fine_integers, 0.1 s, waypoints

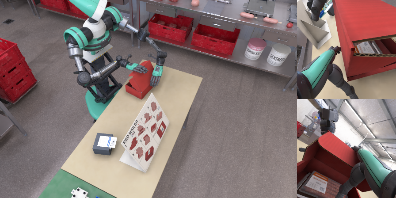R 526 -8 942, 73 3 -69, 68 3 73, 96, tips 14 -36 106, 22 127 110, 4 128 112, -14 129 108, -33 121 88. L 599 86 862, -3 13 -99, -22 97 13, 96, tips 16 36 106, 21 -130 107, 4 -130 108, -12 -131 104, -31 -125 83. Base. Camera 1303 -983 2119, -38 52 -77, 80 60 1
52592,-810,94201,17048,17849,7705,9600,1387,-3640,10580,2186,12691,11030,395,12820,11190,-1365,12876,10770,-3253,12137,8804,59880,8645,86210,3489,-31024,-2010,9600,1552,3643,10630,2094,-13009,10699,353,-12992,10800,-1238,-13092,10408,-3068,-12509,8319,0,0,0

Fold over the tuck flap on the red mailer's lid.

52653,-837,94161,17016,17879,7730,9600,1229,-3589,10630,2244,11847,11494,344,11939,11607,-1383,11745,11291,-3148,11454,9533,59846,8691,86127,3400,-31035,-2086,9600,1518,3665,10667,2305,-12877,10720,358,-12989,10799,-1242,-13090,10407,-3036,-12516,8309,-5,21,1
